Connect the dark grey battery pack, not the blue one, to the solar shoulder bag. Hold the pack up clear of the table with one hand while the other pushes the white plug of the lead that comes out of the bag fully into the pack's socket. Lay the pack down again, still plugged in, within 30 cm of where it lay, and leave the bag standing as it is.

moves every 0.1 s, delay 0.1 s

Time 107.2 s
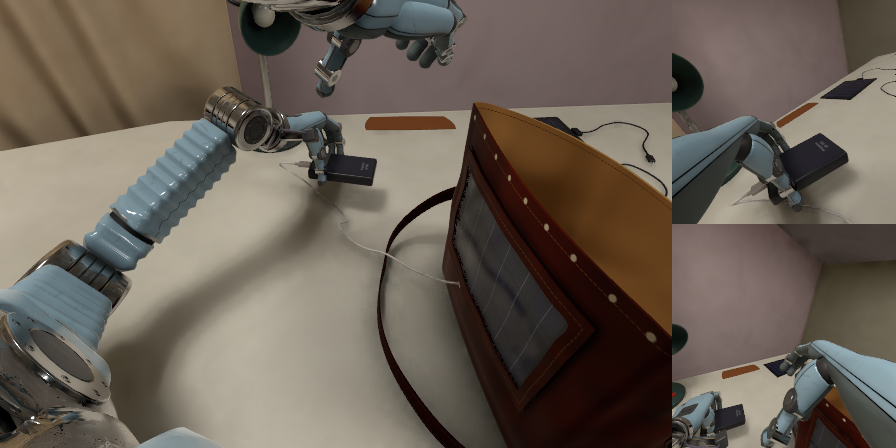C543 R510537353478589541576489564104t516529627i525649628m506650627r488650622l472653606e558496276 L497604403531595495472504404070t516458629i525370628m506372628r489374622l473371606e426587315

L504524505501489500500
L503523503500493500500
L502520501500496500500
L501515500
L500511499
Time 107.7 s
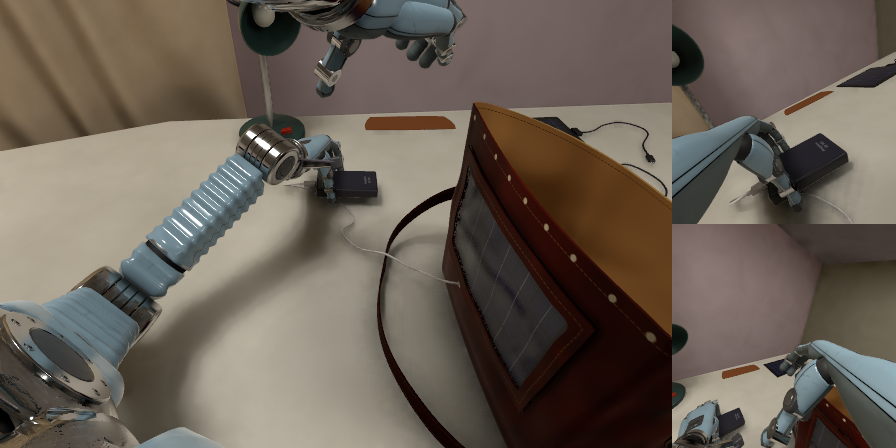C543 R510537353478589541576489564104t516529627i525649628m506650627r488650622l472653606e558496276 L499616405531595500487504401070t516458629i525370628m506372628r489374622l473371606e433595312

L500508499
L500507500
L500505500
L500504499
hold
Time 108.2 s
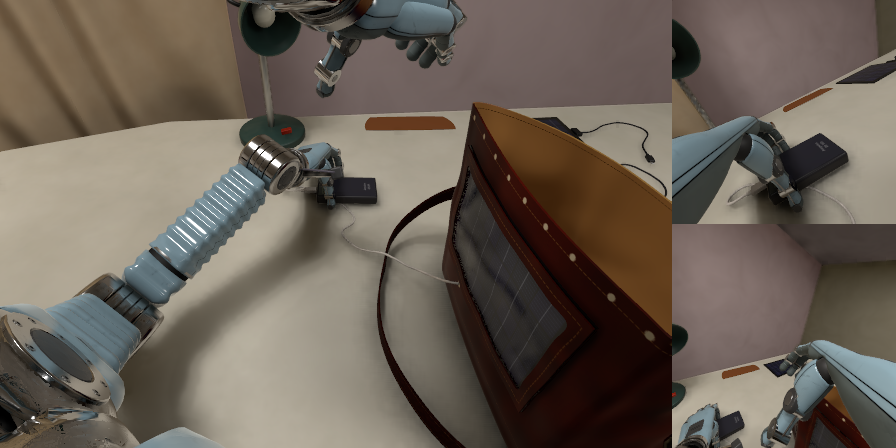C543 R510537353478589541576489564104t516529627i525649628m506650627r488650622l472653606e558496277 L499620406531595500487505401070t516458629i525370628m506372628r489374622l473371606e433596310

hold
hold
hold
R500500501
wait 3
L500499500
L500494500
L504487503501499500500
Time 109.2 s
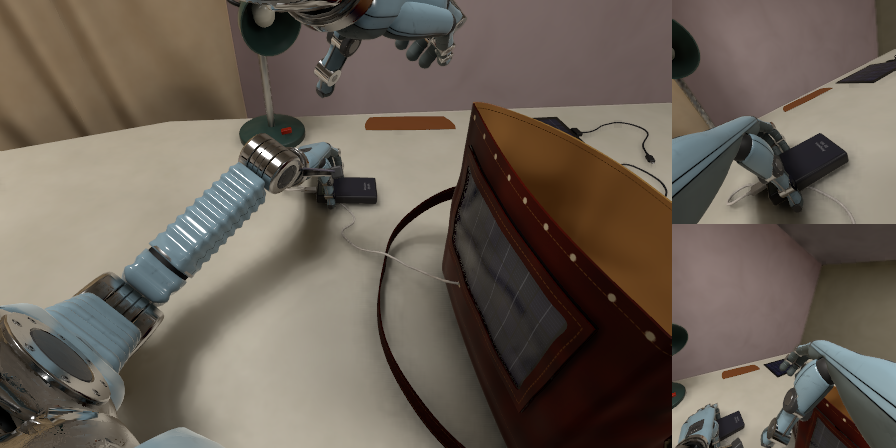C543 R510537353478589541576489564104t516529627i525649628m506650627r488650622l472653606e558496277 L499619405531595500487504401070t516458629i525370628m506372628r489374622l473371606e433596310

L508483507501498500500
L515489513500496500500
R501500500 L519498518500494500500
L518505516501495500500
L513509511501497500500
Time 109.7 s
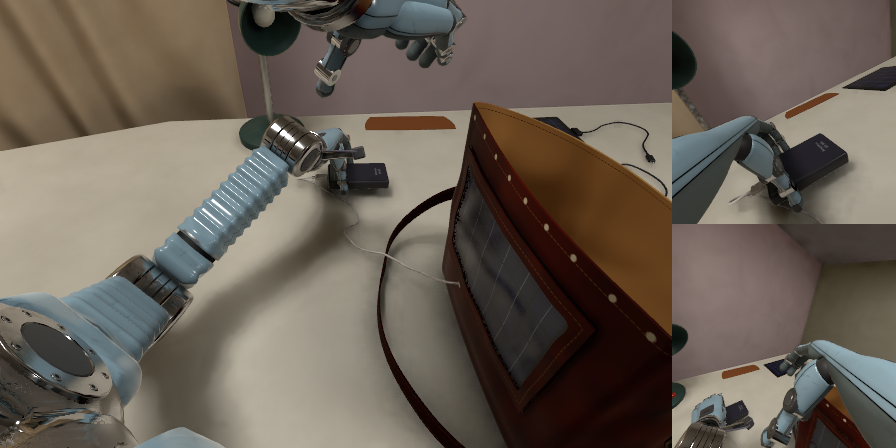C543 R510537353478589541576489564104t516529627i525649628m506650627r488650622l472653606e558496276 L506615412531595502494505400070t516458629i525370628m506372628r489374622l473371606e441595316

L507510505
L502509502
L500509500500499500500
L500507499
L500505499
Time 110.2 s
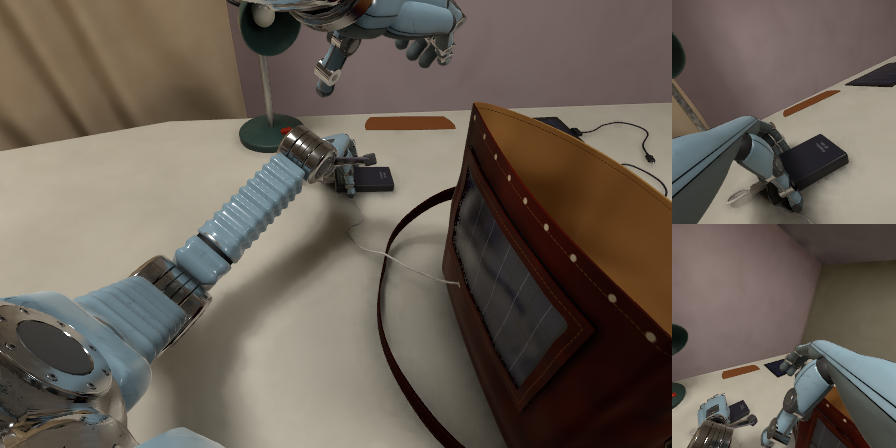C543 R510537353478589541576489564104t516529627i525649628m506650627r488650622l472653606e558496277 L508620415531595504496505400070t516458629i525370628m506372628r489374622l473371606e447596317

hold
hold
L500500500
hold
hold
hold
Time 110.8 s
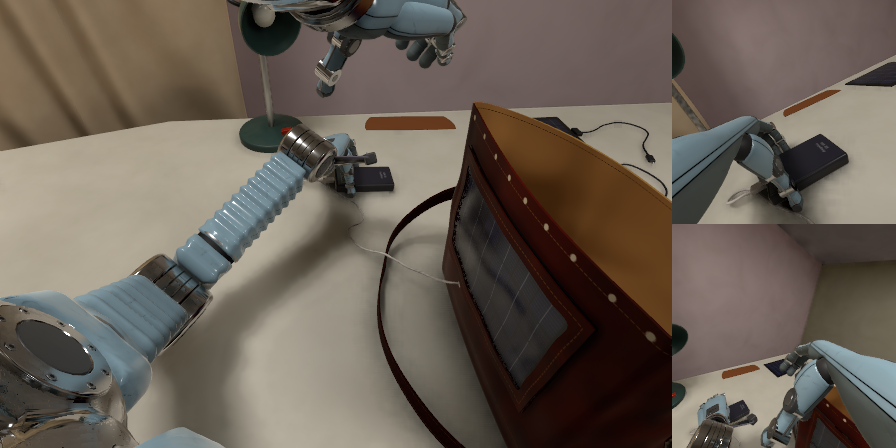C543 R510537353478589541576489564104t516529627i525649628m506650627r488650622l472653606e558496277 L508620415530595503496505400070t516458629i525370628m506372628r489374622l473371606e447596317

Lt500492500i499510500r500503501
Lt500496500i500504500m500502500r500501500
Lt500500501i500499500m500499500r500499500
Lt500500502i500497500m500497500r500497500l500497500
Lt501498501i500495500m500495500r500495500l500495500
Lt501507499i500484499m500481499r500479500l500483500
Lt500515497i500480499m500481499r500476500l500480499
Lt499524495m500484500l499482497
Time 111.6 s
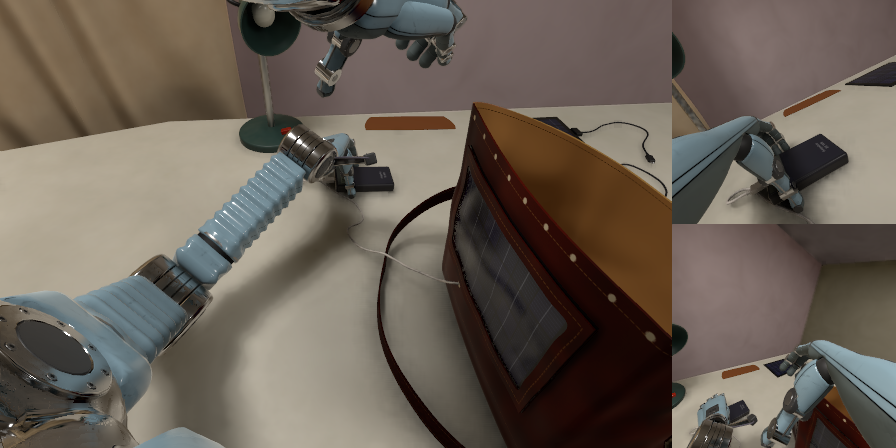C543 R510537353478589541576489564104t516529627i525649628m506650627r488650622l472653606e558496277 L508620415531595503496505400079t517459629i525363628m506364628r489365623l473363607e447596317

Lt499517496i500494500m500493500l500494499
Lt500509498l501502502
Lt500497501l501500500
Ll500499499
hold
